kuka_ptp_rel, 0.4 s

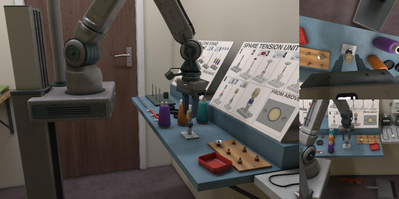R joints 27 33 3 118 -3 29 -48, 462 -181 93, 0 1 -100, -44 90 1, 38. Torso joints 557. Base. Camera 255 -1034 365, 7 97 -25, 100 -7 -1

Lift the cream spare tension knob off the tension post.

PTP_REL {A1 -10.12, A2 0.49, A3 -12.09, A4 -0.17, A5 12.89, A6 0.71, A7 35.83}
